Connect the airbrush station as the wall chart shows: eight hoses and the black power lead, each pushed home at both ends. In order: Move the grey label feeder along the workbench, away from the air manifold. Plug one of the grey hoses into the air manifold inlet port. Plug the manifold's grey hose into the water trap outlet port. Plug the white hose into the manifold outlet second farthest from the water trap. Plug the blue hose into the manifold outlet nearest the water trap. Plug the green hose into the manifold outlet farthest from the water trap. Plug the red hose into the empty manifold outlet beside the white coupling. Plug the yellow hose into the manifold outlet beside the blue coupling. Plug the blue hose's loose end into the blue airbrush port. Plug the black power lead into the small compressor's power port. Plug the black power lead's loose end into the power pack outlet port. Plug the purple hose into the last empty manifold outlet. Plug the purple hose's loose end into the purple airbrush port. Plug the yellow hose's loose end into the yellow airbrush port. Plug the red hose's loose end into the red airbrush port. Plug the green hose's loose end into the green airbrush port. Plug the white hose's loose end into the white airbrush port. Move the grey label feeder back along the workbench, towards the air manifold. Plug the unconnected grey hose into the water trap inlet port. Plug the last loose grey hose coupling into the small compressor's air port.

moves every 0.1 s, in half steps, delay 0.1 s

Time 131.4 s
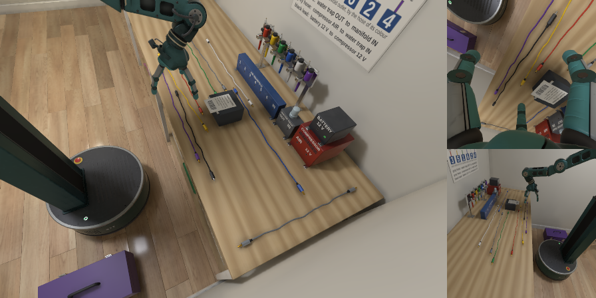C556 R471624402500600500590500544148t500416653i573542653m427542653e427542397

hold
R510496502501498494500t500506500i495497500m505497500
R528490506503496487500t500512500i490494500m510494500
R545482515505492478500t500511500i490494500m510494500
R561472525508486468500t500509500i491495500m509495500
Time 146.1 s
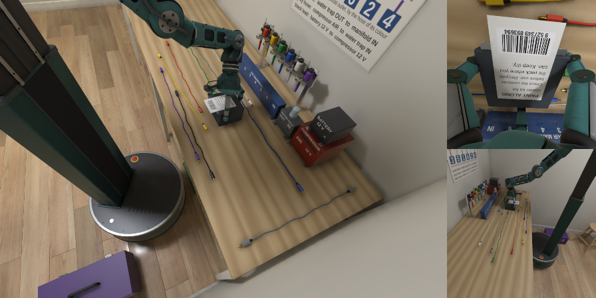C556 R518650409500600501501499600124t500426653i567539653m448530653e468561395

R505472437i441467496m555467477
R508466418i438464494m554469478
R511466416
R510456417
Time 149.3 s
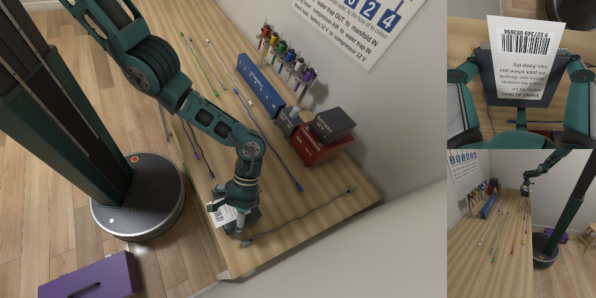C556 R526650302500600501500499600124t500426653i567539653m449530653e472562343

Rt500501500i500500501m500500501
Rt500499500i500500501m499500500
Rt500499500i500500501m499501500
Rt500499501i498499502m499501500
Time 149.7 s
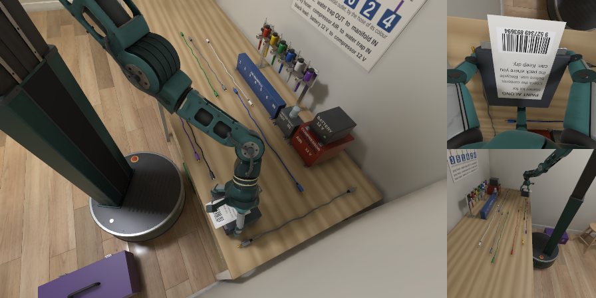C556 R527650302501600501500499600131t500424652i572541652m447531653e473561343

Rt500498500i498499501m498501500
R497504503t500493500i504502498m489506500
Rt500489498i511506492m479512498
Rt500489497i515509488m479512496
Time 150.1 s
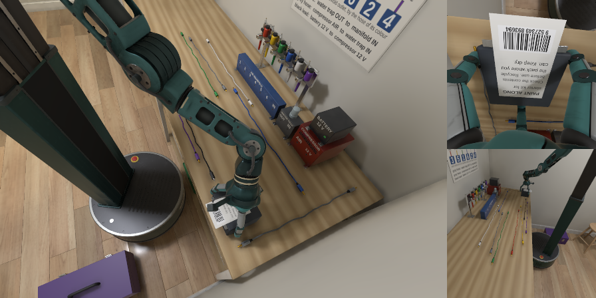C556 R527649302501600499500501600142t500418652i575544651m440535654e473561343

Ri511506491
Ri503502497
Ri498499502
Ri496497504m499501499
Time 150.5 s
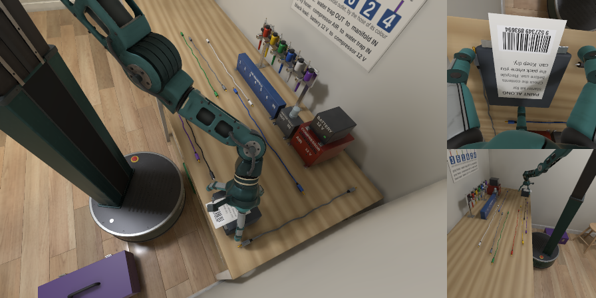C556 R527650302500600500500500600148t500409649i587550642m423544650e473561343

Ri495497504
Ri495497504
Ri496497503
R500498500i496498503
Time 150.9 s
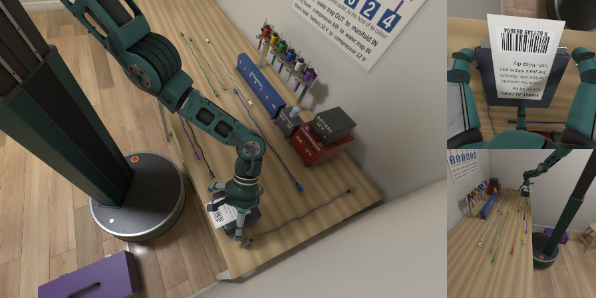C556 R526650302500600500500500600148t500409649i581547647m422545649e473561343

R500494500
R500486500
R500478500
R500470500
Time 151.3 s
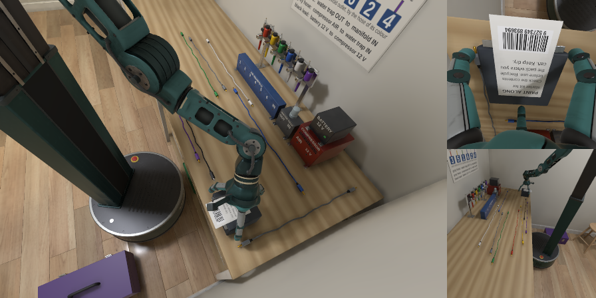C556 R527648302500600500500500600148t500409649i578545649m422545649e472562343

R498464501
R498458501
R498458501
R500466500
